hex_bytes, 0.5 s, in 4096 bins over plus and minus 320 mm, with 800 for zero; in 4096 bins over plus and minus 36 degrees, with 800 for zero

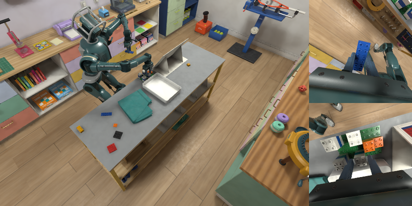R -56 1245 1338, 1 100 -1, 69 0 73, 42. L -264 1141 1567, 0 100 0, -31 0 -95, 31. Base. Camera 2114, 1 80 60, 100 -1 0

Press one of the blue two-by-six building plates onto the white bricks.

7E167F6BC7E983C6C49D58FB8D27D17FB80250BCBD800800800
